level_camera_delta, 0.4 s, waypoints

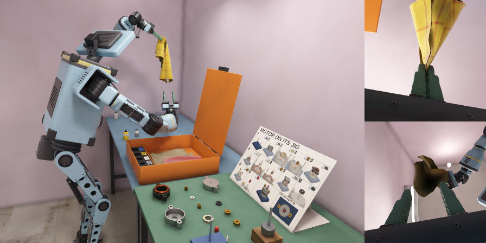R -80 308 1752, -15 -81 56, -97 1 -25, 50. L -148 -49 1819, 81 57 9, -11 0 99, 3. Base. Camera 642, 1 28 96, 100 -5 0

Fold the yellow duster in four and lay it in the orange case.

R495485523516502505500 L502487474500500500497 B500500500
